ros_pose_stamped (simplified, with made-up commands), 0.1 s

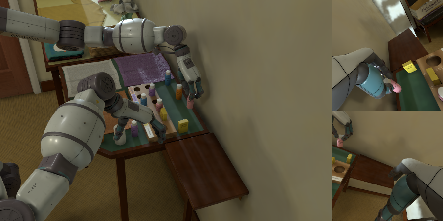R 599 -309 233, 0 0 -100, 96 -28 0, 119, tips 21 -14 152, 30 130 154, 6 130 155. L 898 -47 130, 12 -3 -99, -22 97 -6, 13, tips 22 -42 153, 30 -76 154, 5 -76 154. Base. Camera 379 -1128 1134, 26 68 -68, 94 -33 3
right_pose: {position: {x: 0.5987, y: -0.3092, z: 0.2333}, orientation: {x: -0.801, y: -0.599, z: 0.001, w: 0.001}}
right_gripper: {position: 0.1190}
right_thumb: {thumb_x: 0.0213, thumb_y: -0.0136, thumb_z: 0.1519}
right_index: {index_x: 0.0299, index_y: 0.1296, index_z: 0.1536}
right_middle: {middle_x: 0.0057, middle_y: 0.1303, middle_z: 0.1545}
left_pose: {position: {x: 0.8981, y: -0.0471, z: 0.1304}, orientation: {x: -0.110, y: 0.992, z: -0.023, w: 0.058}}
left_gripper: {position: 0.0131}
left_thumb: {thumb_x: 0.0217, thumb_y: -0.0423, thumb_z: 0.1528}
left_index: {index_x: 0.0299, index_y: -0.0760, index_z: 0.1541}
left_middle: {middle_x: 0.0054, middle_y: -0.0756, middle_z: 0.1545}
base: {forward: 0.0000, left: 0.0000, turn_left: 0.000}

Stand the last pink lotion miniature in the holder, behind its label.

right_pose: {position: {x: 0.5986, y: -0.3092, z: 0.2333}, orientation: {x: -0.801, y: -0.599, z: 0.001, w: 0.000}}
left_pose: {position: {x: 0.8919, y: -0.0459, z: 0.1654}, orientation: {x: -0.109, y: 0.992, z: -0.023, w: 0.057}}
left_gripper: {position: 0.0000}
left_thumb: {thumb_x: 0.0218, thumb_y: -0.0452, thumb_z: 0.1518}
left_index: {index_x: 0.0290, index_y: -0.0754, index_z: 0.1541}
left_middle: {middle_x: 0.0056, middle_y: -0.0746, middle_z: 0.1545}
base: {forward: 0.0000, left: -0.0001, turn_left: 0.000}
